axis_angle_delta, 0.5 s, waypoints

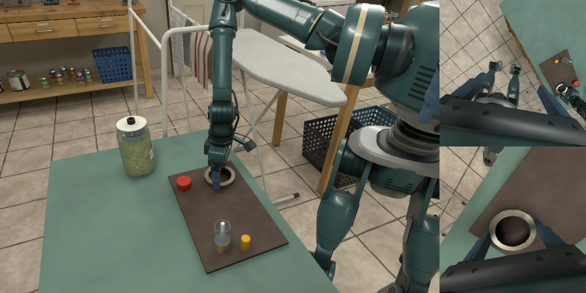R 191 -483 27, 0 -1 -100, 98 19 0, 90. L 350 -44 402, 0 0 -100, 0 -100 0, 110. Base. Camera 794 -226 598, -75 -32 -58, -40 92 1

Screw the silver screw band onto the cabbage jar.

right position: 0.8 -1.8 7.0; rotation: -0.68 -0.26 -0.68 0.8; gripper: 8.0
left position: 0.0 0.0 -0.1
base: 0.0 0.0 0.0
